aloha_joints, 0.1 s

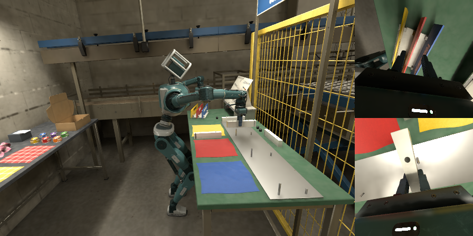R joints 114 50 -119 91 106 -80 36, 495 -296 98, -1 1 -100, 0 100 1, 24. L joints 104 92 -84 131 104 -105 -59, 287 362 154, -1 -1 -100, 98 -18 -1, 42. Torso joints 355. Base. Camera 117 -1523 559, -5 95 -30, 100 3 -7
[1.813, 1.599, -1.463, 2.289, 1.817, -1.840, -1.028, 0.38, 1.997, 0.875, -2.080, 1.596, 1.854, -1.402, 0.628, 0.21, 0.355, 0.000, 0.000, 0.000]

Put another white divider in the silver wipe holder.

[1.814, 1.600, -1.463, 2.290, 1.817, -1.840, -1.028, 0.38, 1.965, 0.819, -2.064, 1.529, 1.863, -1.395, 0.610, 0.00, 0.355, 0.000, 0.000, 0.000]
